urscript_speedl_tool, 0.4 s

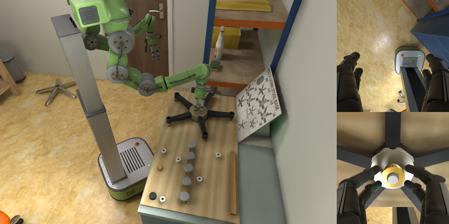R 169 900 978, 0 100 0, -19 0 -98, 48, tips 18 -32 146, 18 32 147, -18 32 147, -18 -32 147. L -142 828 1490, 0 100 0, 48 0 -88, 126, tips 18 74 147, 18 -74 147, -18 -74 147, -18 74 147. Base. Camera 991, -1 70 72, 100 2 0

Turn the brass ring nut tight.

speedl(in_tool([0.000, 0.001, -0.001, -0.01, 0.01, -1.85]), a=5) # right
rq_move(156) # right
set_thumb([0.000, 0.000, 0.000]) # right
set_index([0.000, 0.000, 0.000]) # right
set_middle([0.000, 0.000, 0.000]) # right
set_ring([0.000, 0.000, 0.000]) # right
speedl(in_tool([0.000, 0.000, 0.000, 0.00, 0.00, 0.00]), a=5) # left
rq_move(0) # left
set_thumb([0.000, 0.000, 0.000]) # left
set_index([0.000, 0.000, 0.000]) # left
set_middle([0.000, 0.000, 0.000]) # left
set_ring([0.000, 0.000, 0.000]) # left
set_base([0.000, 0.000, 0.000])
